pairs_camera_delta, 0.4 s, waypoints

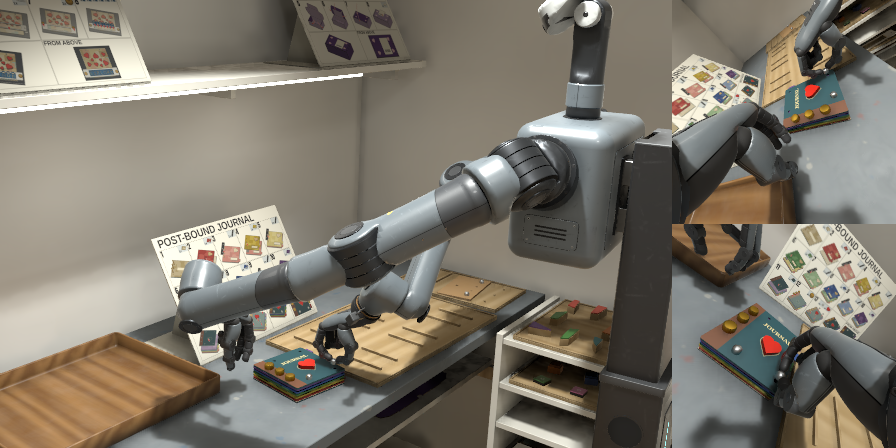R -4 293 1750, -6 96 29, -73 -24 63, 2, tips 17 32 108, 25 55 109, 6 45 65, -13 42 58. L -201 272 1658, -2 96 27, -37 24 -90, 29, tips 17 -24 124, 26 -70 125, 6 -70 124, -13 -40 67. Base. Camera 806, 3 -96 -27

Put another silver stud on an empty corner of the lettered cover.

R: position x=+3 y=+6 z=+3 grip=-2 thumb thumb_x=+1 thumb_y=+4 thumb_z=-2 index index_x=+0 index_y=-4 index_z=-2 middle middle_x=+0 middle_y=-1 middle_z=+0 ring ring_x=+0 ring_y=-1 ring_z=+1 | L: position x=+0 y=+0 z=+0 rotation rx=+0.1 ry=+0.4 rz=+0.1 grip=+1 thumb thumb_x=+0 thumb_y=+0 thumb_z=+0 index index_x=+1 index_y=-1 index_z=+0 middle middle_x=+0 middle_y=+0 middle_z=+1 ring ring_x=+0 ring_y=+0 ring_z=-1 | base forward=+0 left=+0 turn_left=+0.0
